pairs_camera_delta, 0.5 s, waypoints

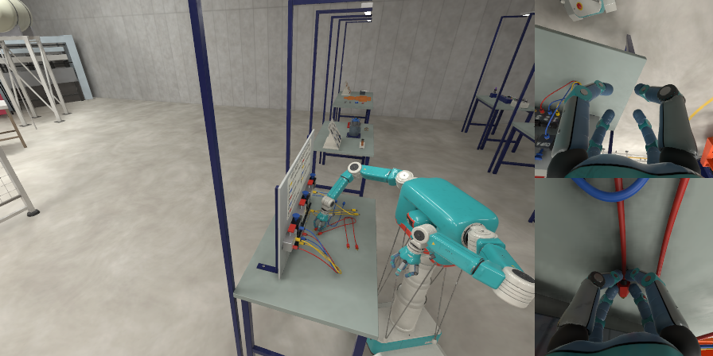R 366 354 1859, -21 90 38, -35 29 -89, 16, tips 0 -11 124, 10 0 124, 0 19 124, -20 0 123. L 577 400 1135, -18 85 49, 65 48 -59, 44, tips 0 28 123, 29 0 123, 0 -29 123, -29 0 123. Base. Camera 1230, -2 -88 -48

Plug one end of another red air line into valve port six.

R: position x=+0 y=-8 z=-5 rotation rx=-0.1 ry=+0.0 rz=-0.1 grip=-16 thumb thumb_x=+0 thumb_y=+31 thumb_z=-25 index index_x=-41 index_y=+0 index_z=-41 middle middle_x=+0 middle_y=-41 middle_z=-34 ring ring_x=+41 ring_y=+0 ring_z=-32 | L: position x=-1 y=+0 z=+0 grip=+1 thumb thumb_x=+0 thumb_y=+0 thumb_z=+0 index index_x=+0 index_y=+0 index_z=+0 middle middle_x=+0 middle_y=+0 middle_z=+0 ring ring_x=+0 ring_y=+0 ring_z=+0 | base forward=+0 left=+0 turn_left=+0.0
